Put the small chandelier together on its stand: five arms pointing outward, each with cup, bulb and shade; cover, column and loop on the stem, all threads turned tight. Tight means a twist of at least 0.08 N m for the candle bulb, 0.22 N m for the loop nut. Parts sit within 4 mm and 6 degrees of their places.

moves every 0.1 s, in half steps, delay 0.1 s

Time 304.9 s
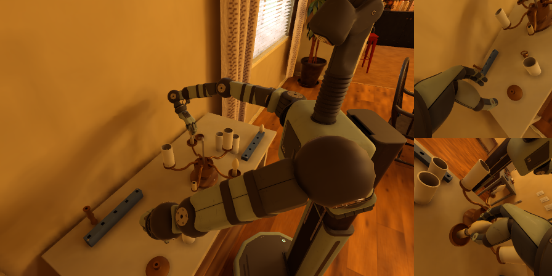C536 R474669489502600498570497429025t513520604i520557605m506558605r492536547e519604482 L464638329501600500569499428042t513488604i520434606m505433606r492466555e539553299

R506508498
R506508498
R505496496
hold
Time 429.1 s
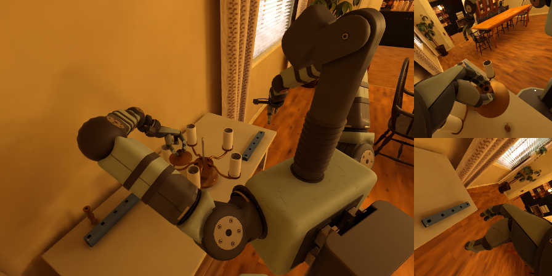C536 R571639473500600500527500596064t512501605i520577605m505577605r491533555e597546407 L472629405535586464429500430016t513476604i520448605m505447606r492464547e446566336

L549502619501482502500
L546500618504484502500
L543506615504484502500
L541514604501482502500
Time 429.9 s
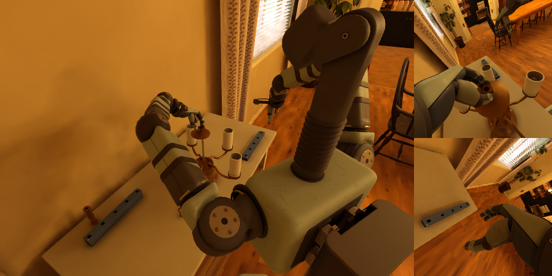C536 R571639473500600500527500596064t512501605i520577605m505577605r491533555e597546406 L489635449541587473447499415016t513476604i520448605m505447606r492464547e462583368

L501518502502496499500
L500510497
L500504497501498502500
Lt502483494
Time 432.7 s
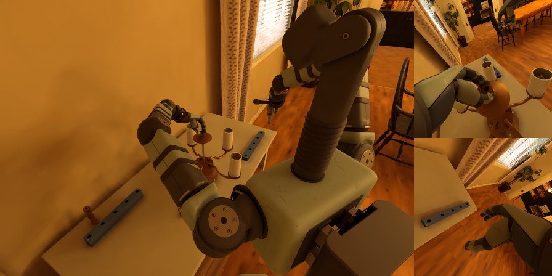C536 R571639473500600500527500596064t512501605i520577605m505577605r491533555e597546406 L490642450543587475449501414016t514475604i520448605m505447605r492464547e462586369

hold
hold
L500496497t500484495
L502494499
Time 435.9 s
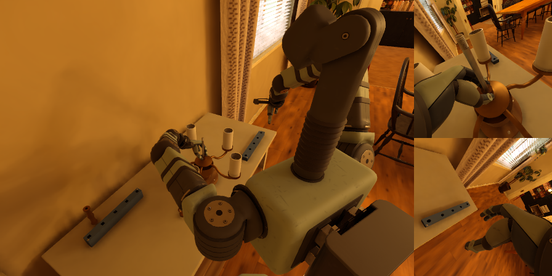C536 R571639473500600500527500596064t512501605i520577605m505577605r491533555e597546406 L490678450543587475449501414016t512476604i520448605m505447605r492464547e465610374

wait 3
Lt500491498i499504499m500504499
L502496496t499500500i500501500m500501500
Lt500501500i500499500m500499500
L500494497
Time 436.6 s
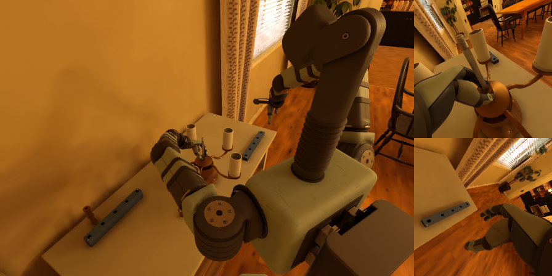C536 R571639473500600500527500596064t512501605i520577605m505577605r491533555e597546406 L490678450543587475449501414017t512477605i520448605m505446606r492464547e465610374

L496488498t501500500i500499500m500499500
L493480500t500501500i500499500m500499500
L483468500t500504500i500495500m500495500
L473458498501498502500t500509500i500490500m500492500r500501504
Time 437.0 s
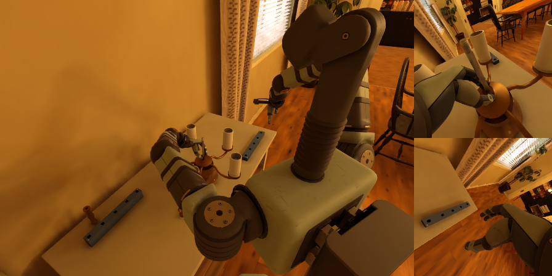C536 R571639473500600500527500596064t512501605i520577605m505577605r491533555e597546406 L490676451543587475449501414021t512478605i520446605m505445606r492464547e465610374

L458454481502494503500t500507500i500490500m500492500
L446454461504488505500i500494500r500501504
L434458435503482508500r500501505
L425464416504478509500
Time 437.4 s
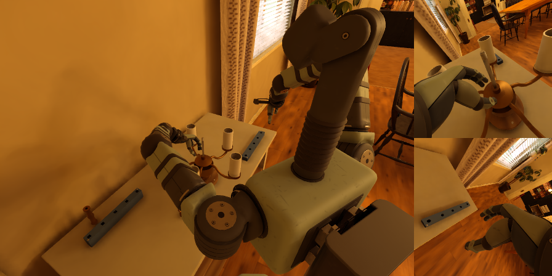C536 R571639473500600500527500596064t512501605i520577605m505577605r491533555e597546406 L481667448542588479453501412037t512486605i520436605m505436606r492465551e458600370

L420470403504476512500r500501503
L418474397502474513500e446432398
L415478396502474513500r500500501e455444396
L413482400502474513500e466456401
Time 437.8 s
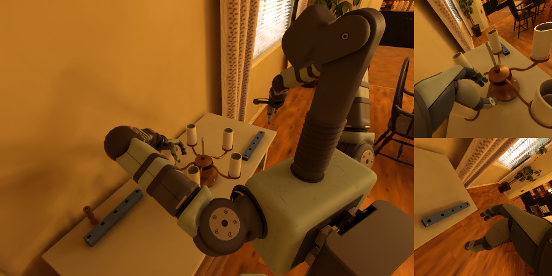C536 R571639473500600500527500596064t512501605i520577605m505577605r491533555e597546406 L464660429538592489470501405038t512486605i520436605m505435606r492467555e445581350

L409486408502474513500
L403490413501474514500
L396494421500474513500
L392498429500474513500
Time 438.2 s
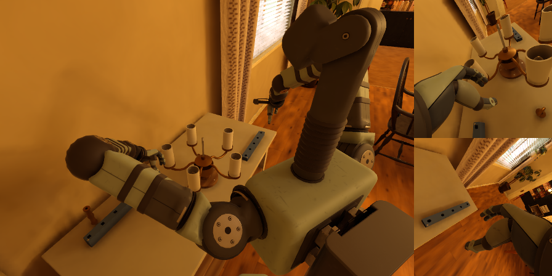C536 R571639473500600500527500596064t512501605i520577605m505577605r491533555e597546407 L444658410530595498490501401038t512486605i520436605m505435606r492466555e439573329

L389506438498472514500
L388514447498474514500
L389528455498474514500
L390540463496474515500
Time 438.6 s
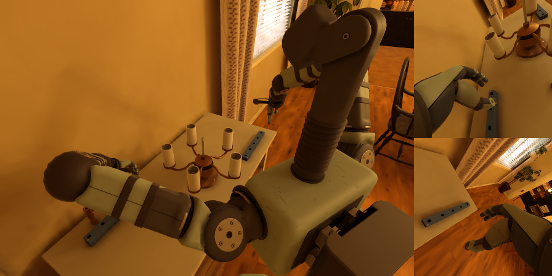C536 R571639473500600500527500596064t512501605i520577605m505577605r491533555e597546407 L420659397521598503509501400038t512486605i520436605m505435606r492466555e437574318

L387550469496472515500
L389556475496472515500
L390560477495474514500
L394558479495474514500
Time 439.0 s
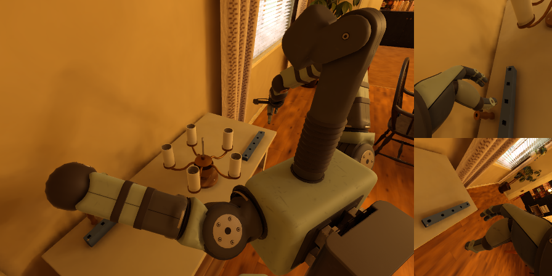C536 R571639473500600500527500596064t512501605i520577605m505577605r491533555e597546407 L395670390510599503529500404038t512486605i520436605m505435606r492466555e434582320

L408550481497476512500
L424540485497480510500
L449526488498488507500
L472516493499492506500
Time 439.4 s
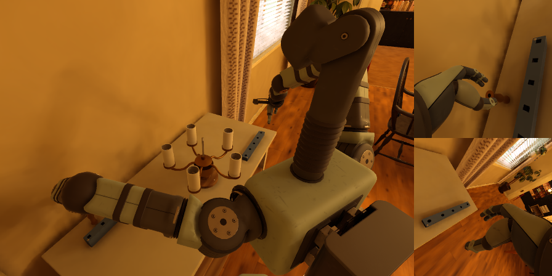C536 R570639473500600500527500596064t512501605i520577605m505577605r491533555e597546407 L374681386502600501545500411038t512486605i520436605m505435606r492466555e432596327

L488506497
L493500498
L499498498
hold
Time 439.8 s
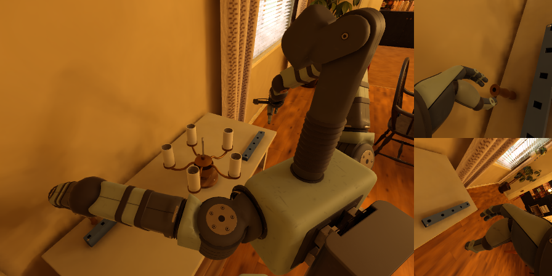C536 R571639473500600500527500596064t512501605i520577605m505577605r491533555e597546407 L369684385500600500548500412038t512486605i520436605m505435606r492466555e431601328

hold
hold
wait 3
L506496501
L507496502
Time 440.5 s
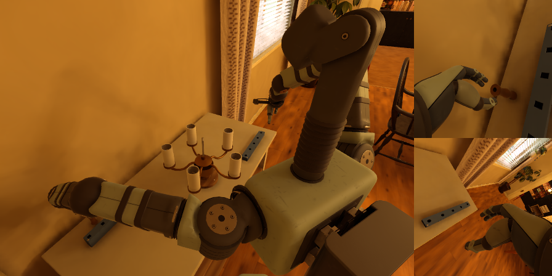C536 R571639473500600500527500596064t512501605i520577605m505577605r491533555e597546407 L369684385500600501548500412038t512486605i520436605m505435606r492466555e431602328

hold
hold
hold
L504506502
L506520505498498501500
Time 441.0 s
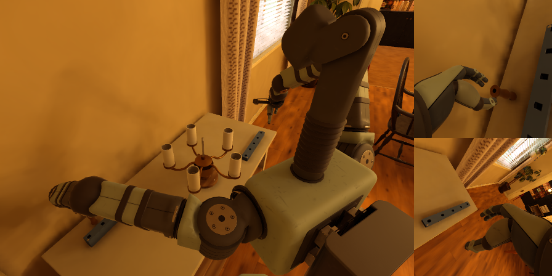C536 R571639473500600500527500596064t512501605i520577605m505577605r491533555e597546407 L369684386500600501548500412038t512486605i520436605m505435606r492466555e432601329

L506538505
L506546505500500500500
L504540502
L504524499
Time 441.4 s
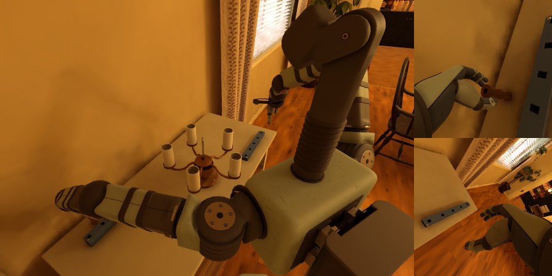C536 R571639473500600500527500596064t512501605i520577605m505577605r491533555e597546407 L370693387500600500549500413038t512486605i520436605m505435606r492466555e432608331

L503510498
hold
hold
L504496499
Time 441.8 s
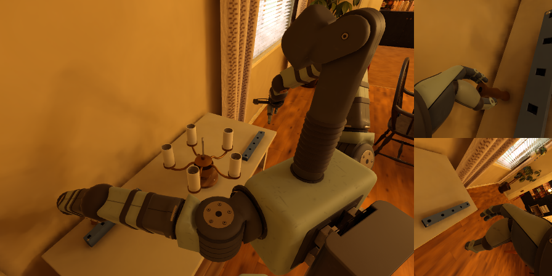C536 R571639473500600500527500596064t512501605i520577605m505577605r491533555e597546407 L370695387500600500549500413038t512486605i520436605m505435606r492466555e433612332

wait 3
Lt500496500i500504500m500505500
Lt500492500i500507500m500508500
Lt500490500i500510500m500510500
Lt500489500i500511500
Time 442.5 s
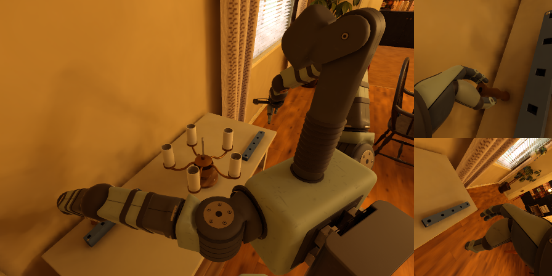C536 R571639473500600500527500596064t512501605i520577605m505577605r491533555e597546407 L370695387500600500549500413031t512483605i520439606m505440606r492466555e433611332

Lt500495500i500506500m500506500
Lt500500499m500503499
Lt501495498i499502499m500504498
Lt501489496i499505498m500506497r500500498
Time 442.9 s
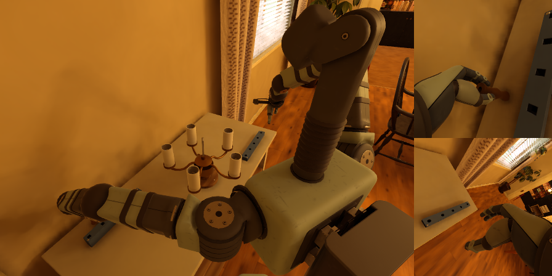C536 R571639473500600500527500596064t512501605i520577605m505577605r491533555e597546407 L370695387500600500549500413018t512477605i520448606m505446606r492466555e433611332

Lt501485496i499506498m500506497
Lm500507497r500500497
L506490501
L507482502m499508497r500500498
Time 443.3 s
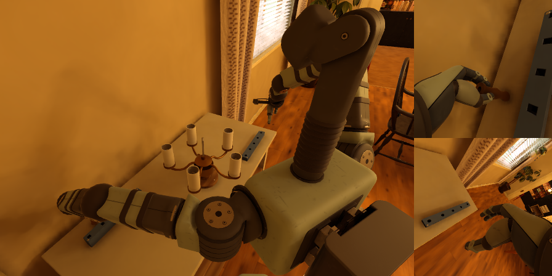C536 R571639473500600500527500596064t512501605i520577605m505577605r491533555e597546407 L370695387500600500549500413015t513475604i520449605m506447605r492466553e433611332

L513466510r500500498
L523446520
L535424534r500500498
L546406545e507420500
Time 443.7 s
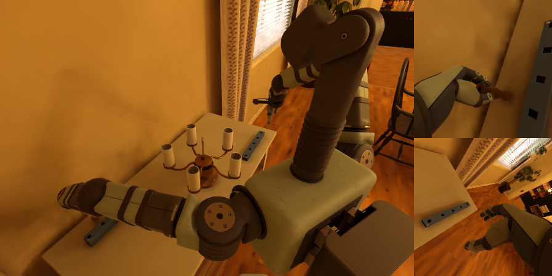C536 R570639473500600500527500596064t512501605i520577605m505577605r491533555e597546407 L372689390500600500549500413014t513475604i520449605m505447605r492466551e432604332

L551398552i499506498r500500498e515420504
L555394554
L556392555
L556392558r500499499
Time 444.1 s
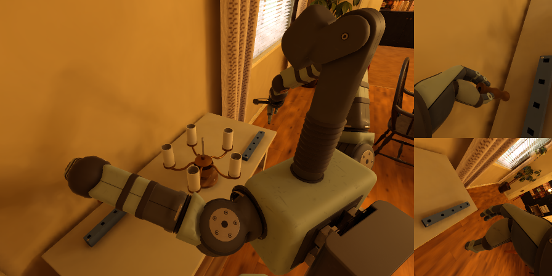C536 R571639473500600500527500596064t512501605i520577605m505577605r491533555e597546406 L383666402500600500549500413014t513475604i520449605m505447605r492466549e437582333

L556392558
L556392558
L559396559
L561402559t500487496r500499499
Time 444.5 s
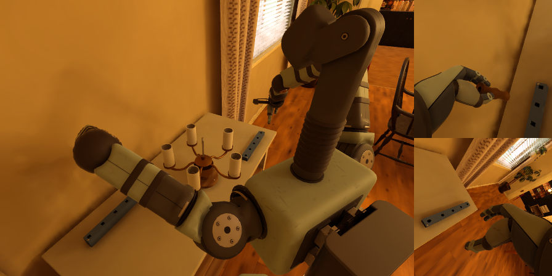C536 R571639473500600500527500596064t512501605i520577605m505577605r491533555e597546406 L395644414500600500549500413014t513475604i520449605m505447605r492465548e445569337

L569416559
L579432559
L592454556
L605474554
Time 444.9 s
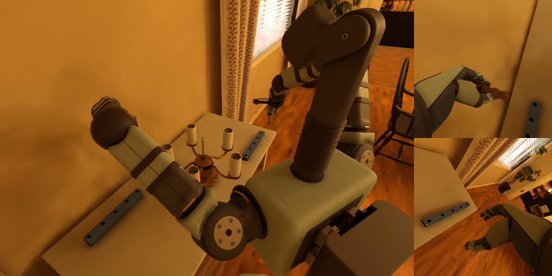C536 R571639473500600500527500596064t512501605i520577605m505577605r491533555e597546406 L407629425500600500549500413014t512475604i520450605m505447605r492464547e452563342

L616488548e541484532
L621494542
L624498535
L627498530
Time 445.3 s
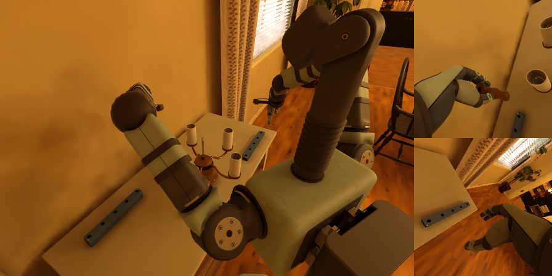C536 R571639473500600500527500596064t512501605i520577605m505577605r491533555e597546406 L431625436500600500549500413014t512475604i520450605m505447605r492464547e461558348

L628498527
L630498528
L628498527
L628496527
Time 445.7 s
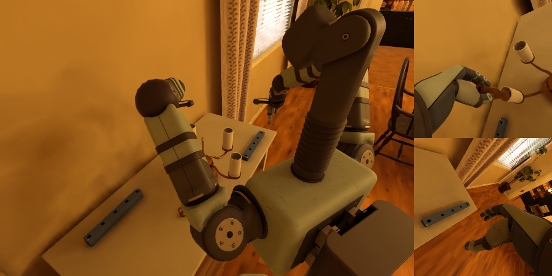C536 R571639473500600500527500596064t512501605i520577605m505577605r491533555e597546406 L458626443500600500549500413014t512475604i520450605m505447605r492464547e474554354

L615498524
L597498520
L572498513
L546498508
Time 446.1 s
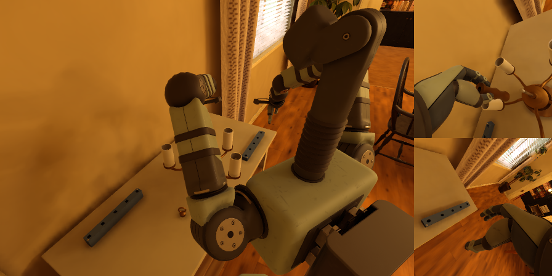C536 R571639473500600500527500596064t512501605i520577605m505577605r491533555e597546406 L483626449500600499549500413014t512475604i520450605m505447605r492464547e488553361

L524496502
L512498499
hold
L500498497
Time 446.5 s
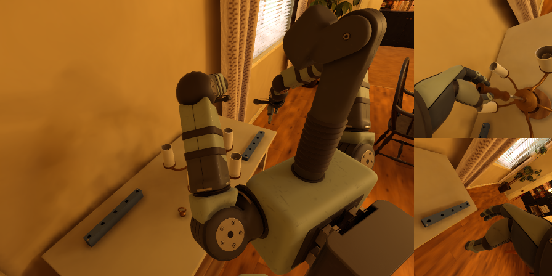C536 R571639473500600500527500596064t512501605i520577605m505577605r491533555e597546406 L490625450500600499549499413014t512475604i520450605m505447605r492464547e492554363

hold
hold
hold
hold
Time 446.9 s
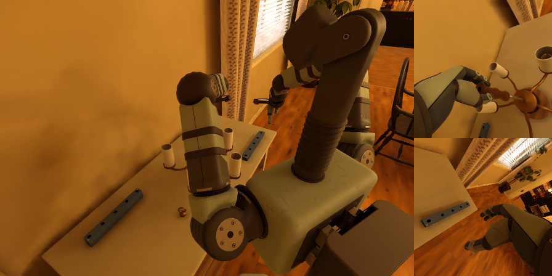C536 R571639473500600500527500596064t512501605i520577605m505577605r491533555e597546406 L490625450500600499549499413014t512475604i520450605m505447605r492464547e492554363

hold
hold
L496498495
L495500494
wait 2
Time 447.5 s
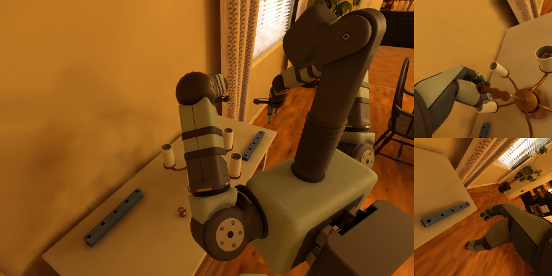C536 R571639473500600500527500596064t512501605i520577605m505577605r491533555e597546406 L490626450500600499549499413014t512475604i520450605m505447605r492464547e492554362

hold
L500498497501500502500
L503502498
L505506496501500502500
L506508498500500503500
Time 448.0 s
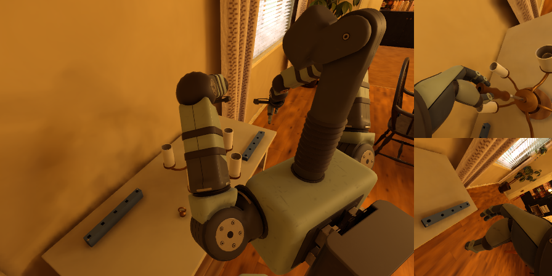C536 R571639473500600500527500596064t512501605i520577605m505577605r491533555e597546406 L490626450499600500549500413014t512475604i520450605m505447605r492464547e492554363

L503508498
L500508497
L499510496
L499510496
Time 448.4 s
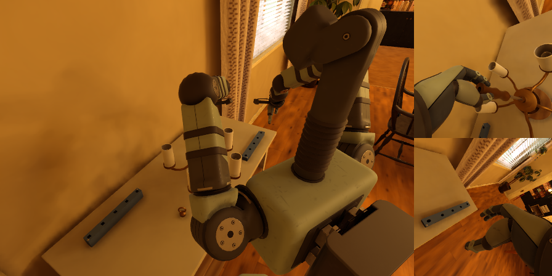C536 R571639473500600500527500596064t512501605i520577605m505577605r491533555e597546406 L491628450498600499549500413014t512475604i520450605m505447605r492464547e493555364

L499508496
L499498496
hold
hold
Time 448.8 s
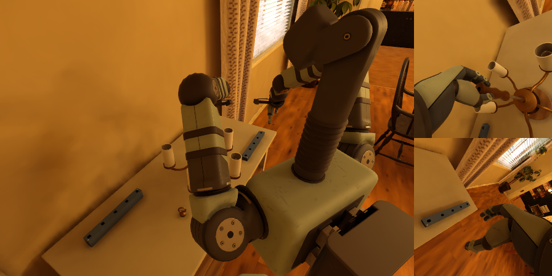C536 R571639473500600500527500596064t512501605i520577605m505577605r491533555e597546406 L491629450498600500549501413014t512475604i520450605m505447605r492464547e493555364

hold
hold
hold
hold
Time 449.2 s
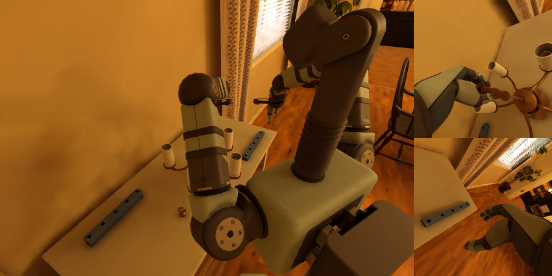C536 R571639473500600500527500596064t512501605i520577605m505577605r491533555e597546406 L491629450498600499549500413014t512475604i520450605m505447605r492464547e493555364

L500498497
L502498499
L503496500
L504498499
L503500498
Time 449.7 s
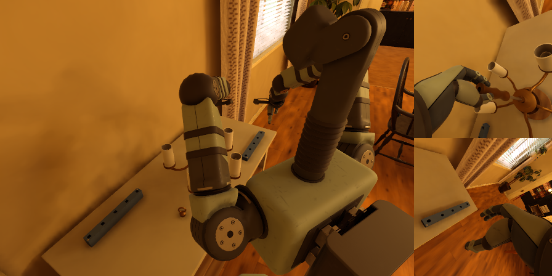C536 R571639473500600500527500596064t512501605i520577605m505577605r491533555e597546406 L491629451498600499549500413014t512475604i520450605m505447605r492464547e493555364

L499504496
L498506497
L498508497t502488496
L499508496
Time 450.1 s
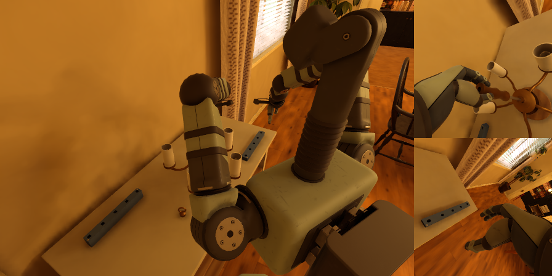C536 R571639473500600500527500596064t512501605i520577605m505577605r491533555e597546406 L491630451498600499549500413014t512475604i520450605m505447605r492464547e494556365

hold
hold
hold
L500508497
L500522497
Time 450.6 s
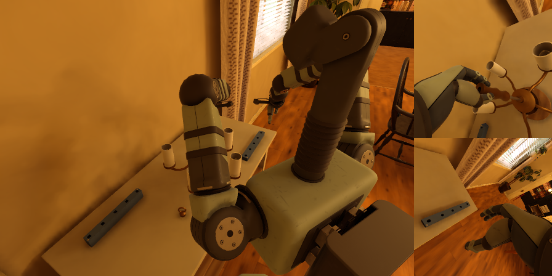C536 R571639473500600500527500596064t512501605i520577605m505577605r491533555e597546406 L492631451498600499549500413014t512475604i520450605m505447605r492464547e493556365

L499542496
L499556496
L500562497
L500564497
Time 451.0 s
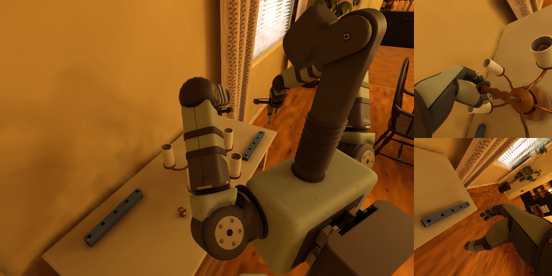C536 R571639473500600500527500596064t512501605i520577605m505577605r491533555e597546406 L491639451498600499549500413014t513475604i520450605m505447605r492464547e493559368

L499562496
L499554496
L500540497
L500526497
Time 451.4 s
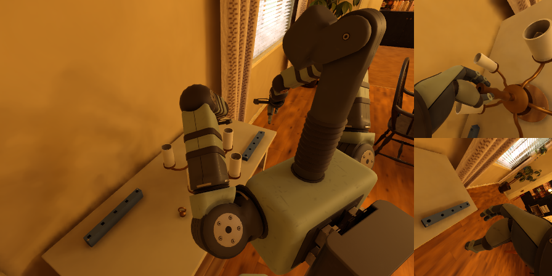C536 R571639473500600500527500596064t512501605i520577605m505577605r491533555e597546406 L491653451498600499549500413014t512475604i520450605m505447605r492464547e492566372

L499514496
L499506496
hold
hold
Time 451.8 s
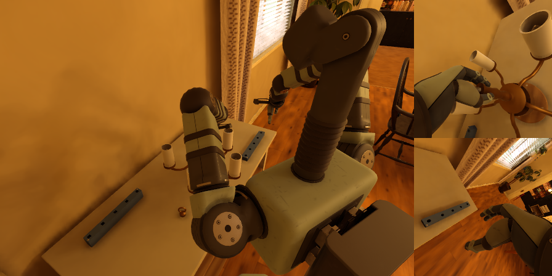C536 R571639473500600500527500596064t512501605i520577605m505577605r491533555e597546406 L491657451498600500549501413014t512475604i520450605m505447605r492464547e492568374

hold
hold
hold
R494498495500490500500t500503500i500497500m500496500 Lt500494498i499503499m500504498
R485498494500478500500t500504500i500495500m500495500 L500498497t500499500i500500501m500501500
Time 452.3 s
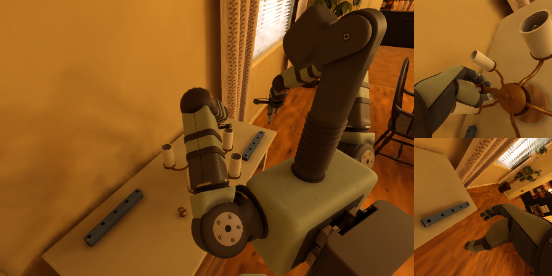C536 R571639473500600500527500596063t512501605i520577605m505577605r491533555e597546406 L491657451498600500549501413014t512475604i520450605m505447605r492464547e492568374

R474498489500462500500t500504500m500495500 L500496497t500501500i500499500m500499500
R466498485500446500500t500504500i500495500m500495500 L500494497m500499500
R454498482501430502500t500504500i500496500m500496500 L499486498i500499500m500499500
R447498479501418502500t500504500 L499474498t500501500i500498500m500499500
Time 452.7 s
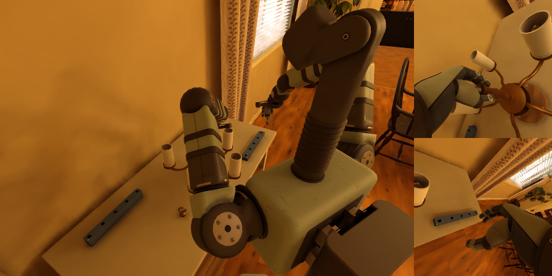C536 R565639471500600500494500600052t513506605i520571605m505570605r491533555e602546406 L492656451498600499549500413018t512477604i520449605m505445605r492464547e492568374

R443498477500410500500t500501500i500499500m500499500 L498456497t500505500i500495500m500495500
R442498479500410500500t500506500i499497500m500497500r500500499 L499440496500496500500t500509500i500489500m500492500r500501504
R450498483501422502500t500502500i500499500m500499500r500501500 L494422492502488499500t501511500i500489500m500491499r500502505
R459498486501434502500t500504500i500498500m500498500 L488414484502480499500t501506500m500494500r500502506
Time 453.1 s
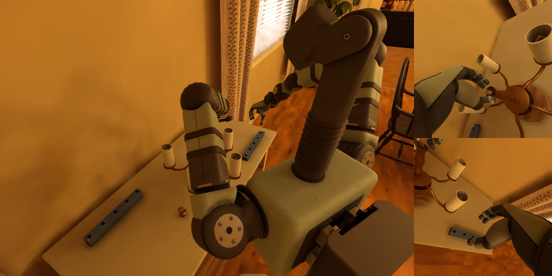C536 R553639467500600500436500577045t513510605i520568605m505568605r491534555e612549408 L492646451498600499551500414031t512484604i520441605m505439606r492465549e492564371

R470498487500452500500t500499500i500501500m500501500 L478422467500470500500t500501500m500498500r500501505
R482498489500470500500 L466440448500462500500
R491498492500486500500r500499500 L452462426500456500500
L440484410502452499500
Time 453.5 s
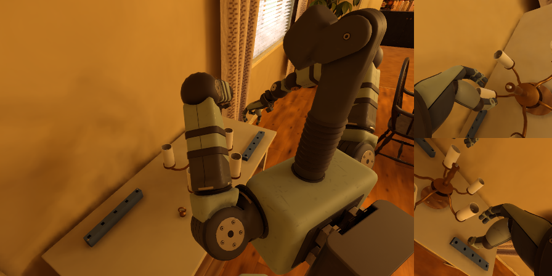C536 R548639466500600500416500554045t513511605i520568605m505568605r491534555e613552411 L486632443499600500569501428039t513487604i520436605m505435605r492467555e494555364

L435506403502450499500
R499498498 L435520403500450500500
L443528417500458500500
L455530433500466500500e470506497
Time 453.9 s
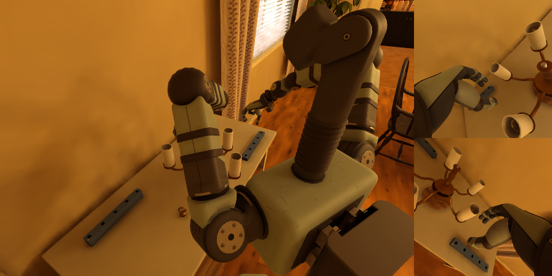C536 R547639466500600500415500553046t513510605i520568605m505568605r491533555e613553411 L473633423500600501590501457038t513486604i520436605m505435605r492466555e489550357

L470526453500476500500e477510502
L482518469500484500500e486508505
L490508483
hold
